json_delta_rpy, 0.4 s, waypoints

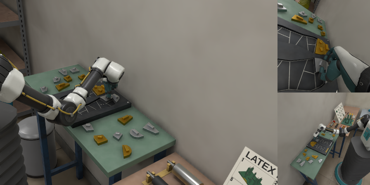R 605 -269 40, 4 3 -100, 81 58 5, 16, tips 18 24 108, 18 67 108, 7 45 64, -10 42 57, -22 41 52. Base. Camera -570 -861 829, 81 30 -50, 38 -92 7

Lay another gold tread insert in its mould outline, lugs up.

{"arm": {"position": {"x": -94.5, "y": -36.5, "z": 13.6}, "rotation": {"roll": 0.4, "pitch": -0.2, "yaw": 24.3}, "grip": 0.19, "thumb": {"thumb_x": -1.0, "thumb_y": -1.0, "thumb_z": -2.0}, "index": {"index_x": -0.7, "index_y": 2.8, "index_z": -0.8}, "middle": {"middle_x": 0.0, "middle_y": -0.4, "middle_z": 8.9}, "ring": {"ring_x": 0.1, "ring_y": -2.3, "ring_z": 8.9}, "little": {"little_x": 0.5, "little_y": -2.0, "little_z": 7.2}}, "base": {"forward": -0.2, "left": 0.2, "turn_left": 0.0}}
